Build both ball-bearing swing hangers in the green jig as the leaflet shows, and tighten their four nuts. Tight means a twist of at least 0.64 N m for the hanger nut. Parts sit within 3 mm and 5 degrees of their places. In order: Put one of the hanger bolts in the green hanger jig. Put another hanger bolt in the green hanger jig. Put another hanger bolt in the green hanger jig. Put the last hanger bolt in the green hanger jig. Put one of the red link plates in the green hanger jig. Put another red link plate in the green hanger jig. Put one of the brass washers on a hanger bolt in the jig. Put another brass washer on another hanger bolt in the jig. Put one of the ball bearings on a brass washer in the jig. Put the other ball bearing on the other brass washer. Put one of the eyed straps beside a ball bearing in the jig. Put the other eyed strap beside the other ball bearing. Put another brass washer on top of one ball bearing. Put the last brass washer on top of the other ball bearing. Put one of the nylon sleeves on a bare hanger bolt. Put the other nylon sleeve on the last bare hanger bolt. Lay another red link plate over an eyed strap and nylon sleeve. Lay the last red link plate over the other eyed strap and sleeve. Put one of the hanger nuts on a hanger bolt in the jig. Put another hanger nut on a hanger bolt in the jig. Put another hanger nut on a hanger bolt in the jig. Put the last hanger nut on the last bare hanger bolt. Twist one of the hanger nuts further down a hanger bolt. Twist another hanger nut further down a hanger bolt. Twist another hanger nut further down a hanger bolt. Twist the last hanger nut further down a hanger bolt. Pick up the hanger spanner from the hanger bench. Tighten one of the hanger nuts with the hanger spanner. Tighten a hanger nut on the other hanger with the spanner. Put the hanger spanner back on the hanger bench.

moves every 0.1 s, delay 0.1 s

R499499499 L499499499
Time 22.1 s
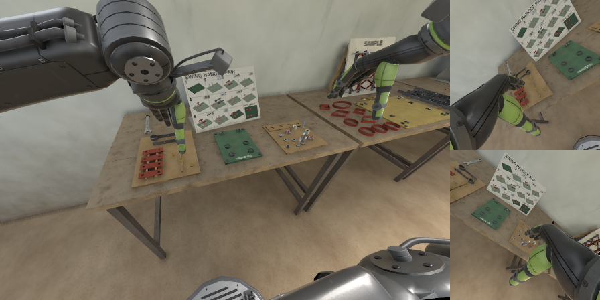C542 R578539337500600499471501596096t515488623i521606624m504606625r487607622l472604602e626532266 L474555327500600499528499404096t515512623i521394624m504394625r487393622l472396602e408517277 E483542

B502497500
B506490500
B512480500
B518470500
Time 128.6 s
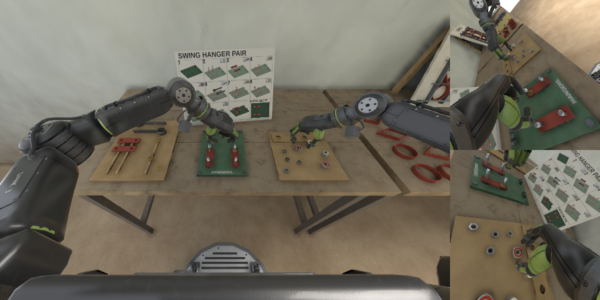C550 R574606348500600500418500558040t515519625i524574626m506574625r490541566l479539559e627548269 L494599342500600506401501488016t517475606i517431607m506457575r490460566l479461559e404561302 E500550

L450499493499467499500
L450500493499468498500
L450501493499467499500
L450502493499467499500
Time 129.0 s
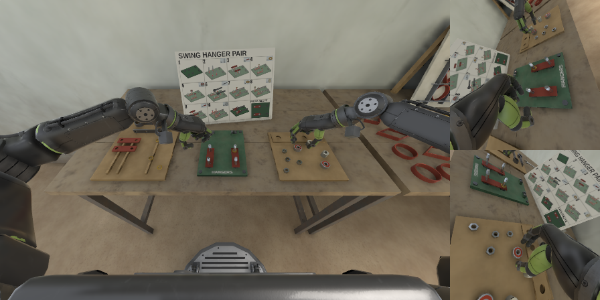C550 R574606348500600500418500558040t515519625i524574626m506574625r490541566l479539559e628548269 L470600339499600505422502437016t517475606i517431607m506457575r490460566l479461559e386560287 E500550

L449503494499467499500e473494464
L449504494498467499500e478494466
L451505494498467499500e481495468
L452507494498468499500
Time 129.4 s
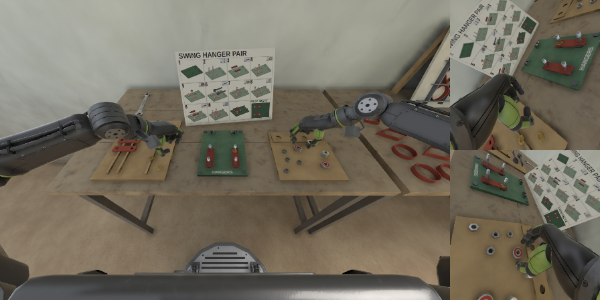C550 R574605348500600500418500558040t515519625i524574626m506574625r490541566l479539559e628548269 L448602337500600502462502407016t517475606i517431607m506457575r490460566l479461559e375557271 E500550

L454507495498470499500
L461505496499475500500
L470506496499481500500
L482510497499488500500
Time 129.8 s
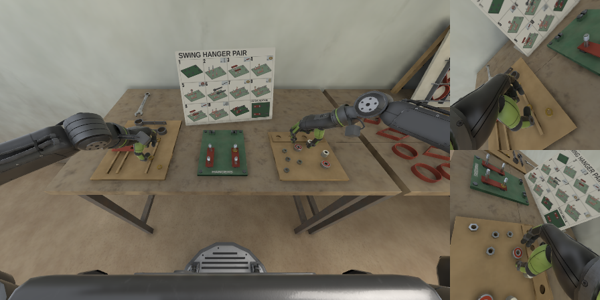C550 R574605348500600500418500558040t515519625i524574626m506574625r490541566l479539559e628548269 L433605336500600500493500400016t517475606i517431607m506457575r490460566l479461559e371556262 E500550

L491513498499494500500
L496508499
hold
L500499499
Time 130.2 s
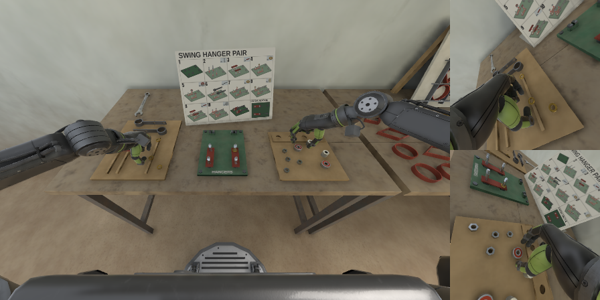C550 R574605348500600500418500558040t515519625i524574626m506574625r490541566l479539559e628548269 L431608335500600499499499400016t517475606i517431607m506457575r490460566l479461559e371557260 E500550

hold
hold
hold
L501499500
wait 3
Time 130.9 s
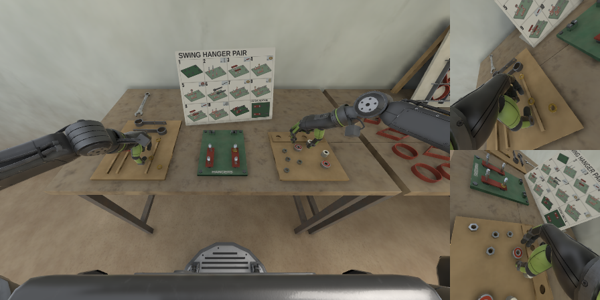C550 R574605348500600500418500558040t515519625i524574626m506574625r490541566l479539559e628548269 L431608335500600499499499400016t517475606i517431607m506457575r490460566l479461559e371557261 E500550

L502507500500499500500
L504515501
L504516501
L502512500
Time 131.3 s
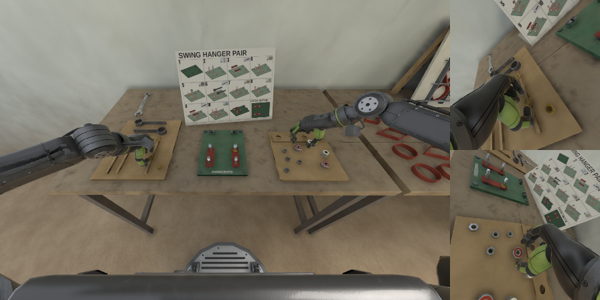C550 R574605348500600500418500558040t515519625i524574626m506574625r490541566l479539559e628548269 L432614336500600499500499400016t517475606i517431607m506457575r490460566l479461559e372559263 E500550

L500505499
hold
Li500500501
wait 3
L499500499t500495500i500505501
hold
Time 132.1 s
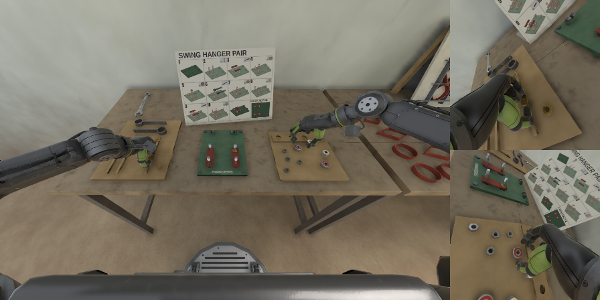C550 R574605348500600500418500558040t515519625i524574626m506574625r490541566l479539559e628548269 L432615336500600500500500400013t517473606i517433608m506457575r490460566l479461559e371560263 E500550

hold
Li501505500
Li501505500
Lt501499500i501505500
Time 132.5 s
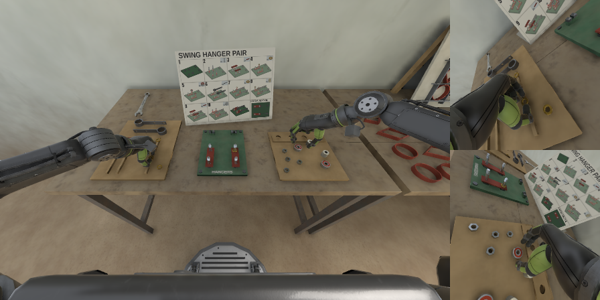C550 R574605348500600500418500558040t515519625i524574626m506574625r490541566l479539559e628548269 L432615336500600500500500400007t517470606i518439608m506457574r490460566l479461559e372560263 E500550

Lt500497500i500505500
Lt500496500i500505500
Lt500500499i500501500
Lt501497498i501503498m500500498r500500498l500500499
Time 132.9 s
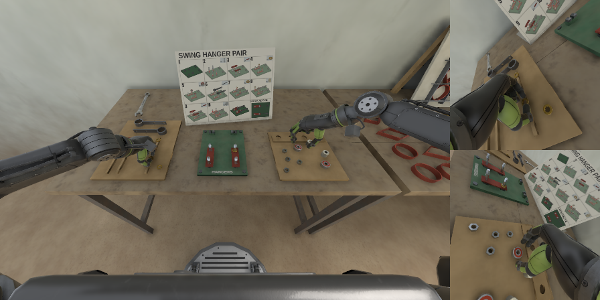C550 R574605348500600500418500558040t515519625i524574626m506574625r490541566l479539559e627548269 L432615336500600500500500400006t517469607i518440608m506457574r490460566l479461559e371559263 E500550

L499500499m500500497r500500497l501500497
L500497499t501496498i501504498m500500497
L500493499t500496498m500500497r500500497
L500489499m500500497r500500497l501499498
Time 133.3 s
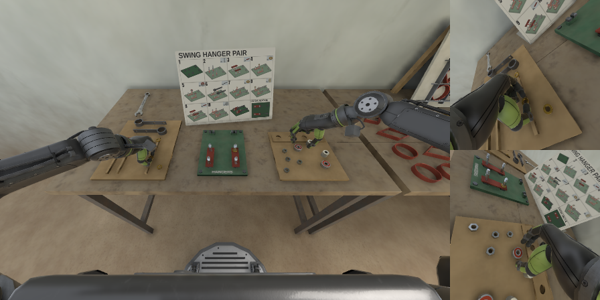C550 R574605348500600500418500558040t515519625i524574626m506574625r490541566l479539559e628548269 L432614336500600499500499400005t518469607i519439608m507457571r490460563l479461556e372559263 E500550

L500489499t499497498m500500497l500500498
L500492499m500500497r500500497l500500498
Lm500500497l500499498
hold
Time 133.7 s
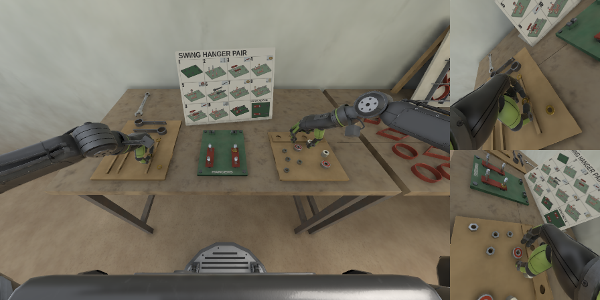C550 R574605348500600500418500558040t515519625i524574626m506574625r490541566l479539559e628548269 L432611336500600499500499400005t518469607i519439608m507457567r490460559l479460553e371558263 E500550

Lm500499498r500499498
L501498499
L505493500500505500500
L511487501500511500500
L519487502500518500500m500500499r500499499l500499499
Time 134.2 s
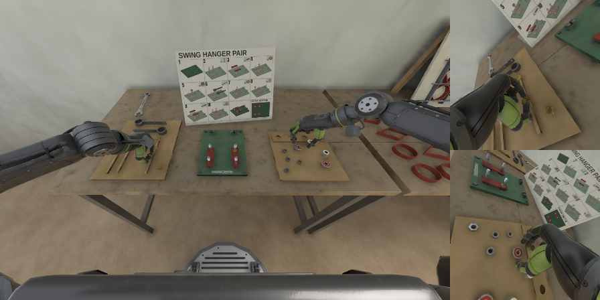C550 R574605348500600500418500558040t515519625i524574626m506574625r490541566l479539559e628548269 L434609336500600499494499400006t518469607i519439608m507456565r490459558l479459553e372558263 E500550

L527489503499525500500
L533490504499531500500e507496518
L536490504499535499500
L537491504499536499500
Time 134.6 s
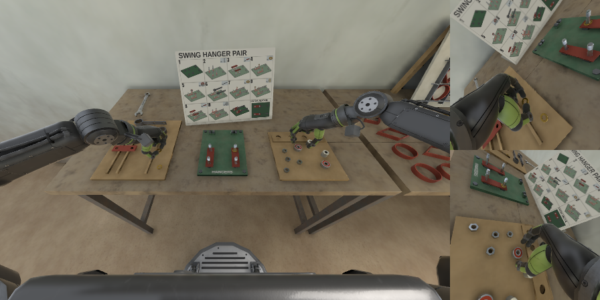C550 R574605348500600500418500558040t515519625i524574626m506574625r490541566l479539559e628548269 L446605338499600498456498410006t518469607i519439608m507456565r490458557l478459552e375557271 E500550

L538492504499536499500
L538492505499536499500
L537493505498536499500
L537495505498536499500
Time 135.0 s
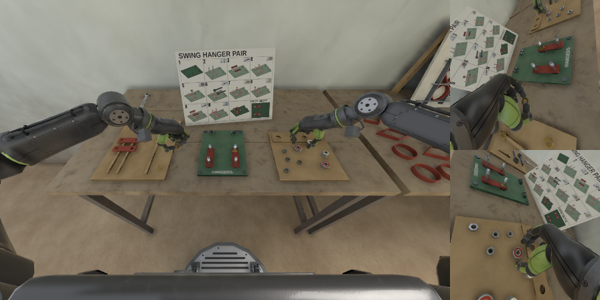C550 R574606348501600500418500558040t515519625i524574626m506574625r490541566l479539559e628548269 L465601340499600495412497452006t518469607i519439608m507456565r490458557l478459552e384559285 E500550

L537495505499536498500
L535497504499535498500
L533498504499533498500
L528498504499527499500
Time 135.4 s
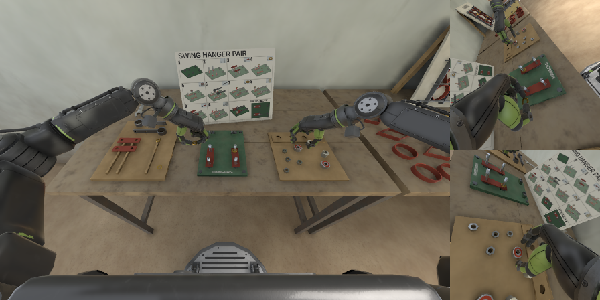C550 R574606348500600500418500558040t515519625i524574626m506574625r490541566l479539559e627548269 L479600342499600494400499497006t518469607i519439608m507456565r490458557l478459552e401562300 E500550

L522499503499521499500e532498520
L513505501500514499500
L506511500500507499500
L501508500
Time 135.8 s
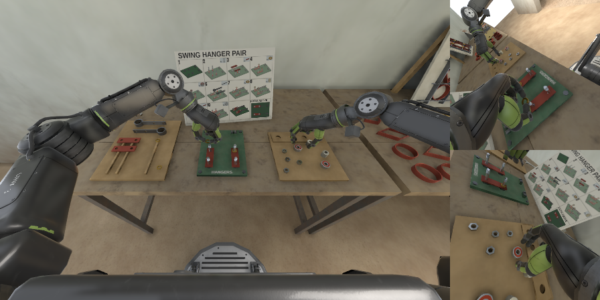C550 R574605348500600500418500558040t515519625i524574626m506574625r490541566l479539559e627548268 L487602343498600493403500525006t518469607i519439608m507456565r490458557l478459552e410563306 E500550

L499503500501500500500
hold
hold
L499498499500500500500
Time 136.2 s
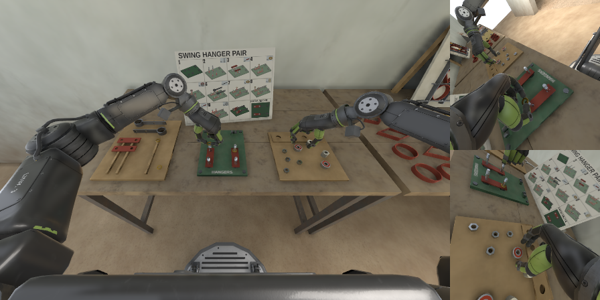C550 R574605348500600500418500558040t515519625i524574626m506574625r490541566l479539559e627548269 L488603344498600493403500526006t518469607i519439608m507456565r490458557l478459552e411563306 E500550

hold
L499500499
L499501499500501500500
L499502499
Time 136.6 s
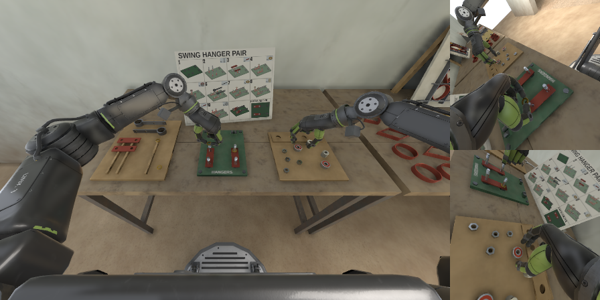C550 R574605348500600500418500558040t515519625i524574626m506574625r490541566l479539559e627548269 L488604344498600493404500527006t518469607i519439608m507456565r490458557l478459552e411563306 E500550

L500502499
L500502499
L500502500
L500502500
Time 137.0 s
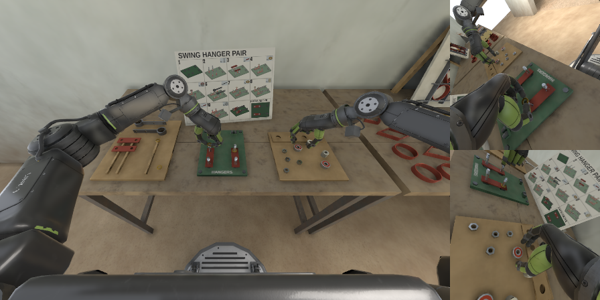C550 R574605348500600500418500558040t515519625i524574626m506574625r490541566l479539559e627548269 L488605344498600493404500527006t518469607i519439608m507456565r490458557l478459552e411564306 E500550

L499501499
L499501499
hold
hold
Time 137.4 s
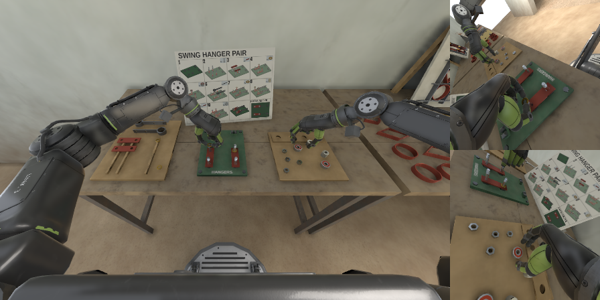C550 R574605348500600500418500558040t515519625i524574626m506574625r490541566l479539559e627548269 L488606344498600493404500527006t518469607i519439608m507456565r490458557l478459552e411564306 E500550

hold
hold
hold
L498499498
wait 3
L499505499
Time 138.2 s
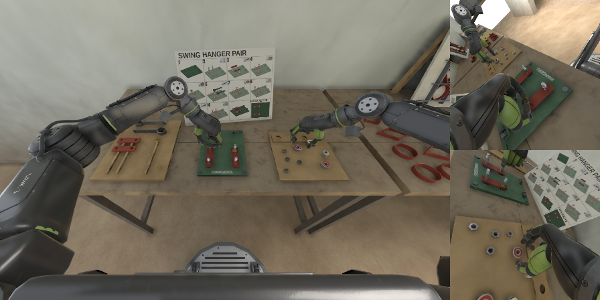C550 R574605348500600500418500558040t515519625i524574626m506574625r490541566l479539559e627548269 L488606344498600493404500527006t518469607i519439608m507456565r490458557l478459552e411564306 E500550

L499510499
L499512499
L499512499
L499510499
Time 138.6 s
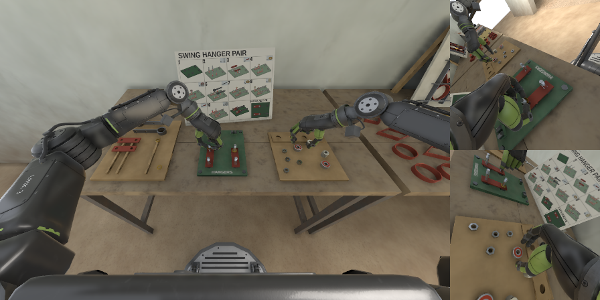C550 R574605348500600500418500558040t515519625i524574626m506574625r490541566l479539559e627548269 L488611344498600493404500527006t518469607i519439608m507456565r490458557l478459552e411567305 E500550

L499508499
Lt499498499
Lt499499499i500504498m500500501r500500501l500501501
L499499499m500500502r500500502l500501502
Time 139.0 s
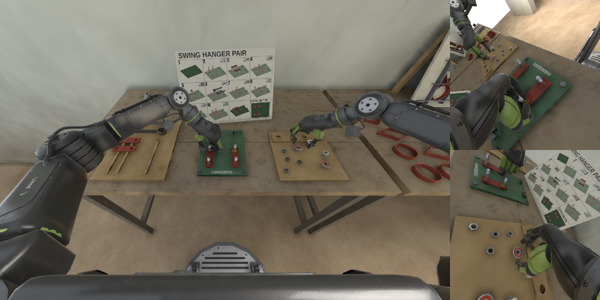C550 R574605348500600500418500558040t515519625i524574626m506574625r490541566l479539559e627548269 L488613344498600493404500527006t517469607i519439608m507456564r490458557l478459552e411568305 E500550

Lm500500503
Lt500499499m500500502
Lt500499500i500501500m500500499r500500499l500500499
Lt500501500i500499500
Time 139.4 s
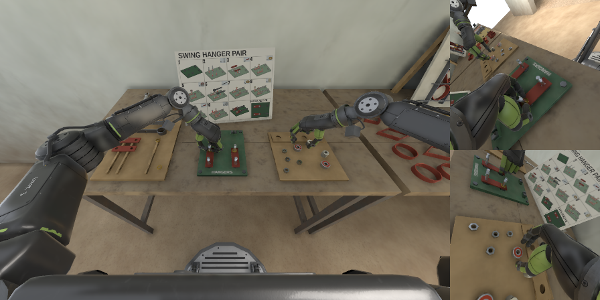C550 R574605348500600500418500558040t515519625i524574626m506574625r490541566l479539559e627548269 L488613344498600493404500527006t517469607i518439608m506456567r490458559l478459554e411568305 E500550

Lt500504501i500497500
Lt500506501i500494500
Lt500504500
hold
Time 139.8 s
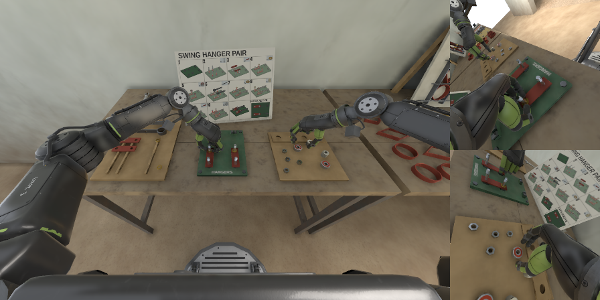C550 R574605348500600500418500558040t515519625i524574626m506574625r490541566l479539559e627548269 L488613344498600493404500527012t517473608i518435608m506456565r490459558l478459553e411568305 E500550

hold
L500497499
L500488499
L499477499
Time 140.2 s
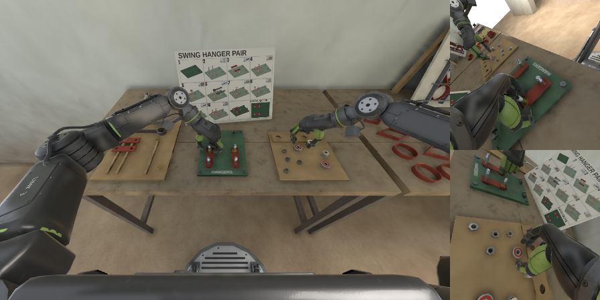C550 R574605348500600500418500558040t515519625i524574626m506574625r490541566l479539559e627548269 L488613344498600493404500527014t517474607i518433608m506456565r490459558l478459553e411567305 E500550

L498472499
L496472499m500501504r500501503l500500502e498484502
L487471499i499500500m500500506r500502503l500500503
L477470499m500500506r500501506l501501503
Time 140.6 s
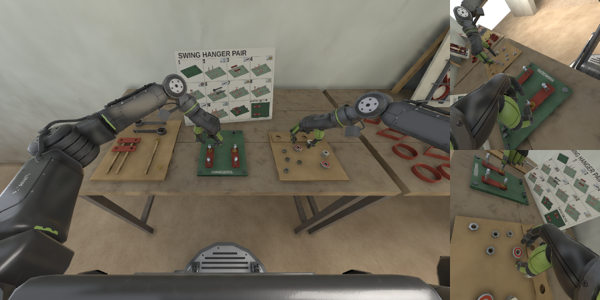C550 R574605348500600500418500558040t515519625i524574626m506574625r490541566l479539559e627548269 L486601344498600493404500527014t517474607i518433608m507457567r490459560l478460554e409561306 E500550

L476474499t500499499m500500505l500500502
L481479499l500500502
L490488499m500500502r500500502l500500502
hold
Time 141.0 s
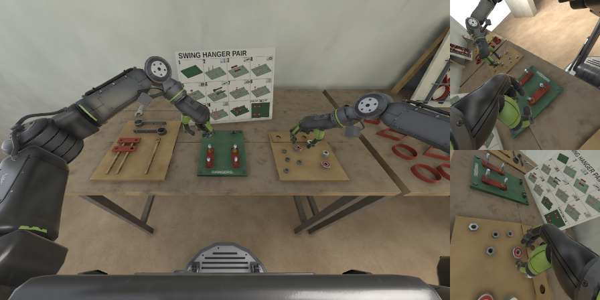C550 R574605348500600500418500558040t515519625i524574626m506574625r490541566l479539559e628548269 L478591344499600493404500527013t517473606i517433608m507457573r490460565l478460557e405558304 E500550

Ll501501503
Lm500500501l501501502
hold
Lt500503505i500496506m499500505
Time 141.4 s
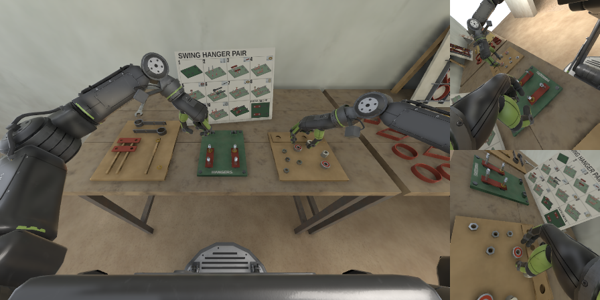C550 R574606348500600500418500558040t515519625i524574626m506574625r490541566l479539559e627548269 L478591344498600493404500527013t517473606i517433608m507457574r490460566l479461559e405558304 E500550

Lt500513514i500484515m499495523
Lt500527518i503470517m498472544
L499499499t499533512i505468509m499448544
Lt499526504i505481502m500448528
